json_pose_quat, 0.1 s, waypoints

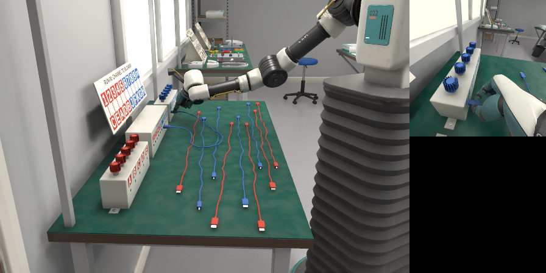R 427 -712 49, 40 -33 -85, -62 -78 1, 0, tips 14 37 124, 16 58 125, 6 45 63, -10 43 56, -22 42 51. Base. Camera 1004 758 507, -41 -84 -35, -90 44 -1
{"arm": {"position": [0.427, -0.712, 0.049], "rotation": [0.093, 0.910, -0.315, 0.254], "gripper": 0.000, "thumb": [0.014, 0.037, 0.124], "index": [0.016, 0.058, 0.125], "middle": [0.006, 0.045, 0.063], "ring": [-0.010, 0.043, 0.056], "little": [-0.022, 0.042, 0.051]}, "base": [0.000, 0.000, 0.000]}

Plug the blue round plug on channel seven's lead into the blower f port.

{"arm": {"rotation": [0.094, 0.909, -0.312, 0.258], "thumb": [0.014, 0.036, 0.124], "index": [0.016, 0.059, 0.125], "little": [-0.021, 0.040, 0.052]}, "base": [0.000, 0.001, 0.000]}
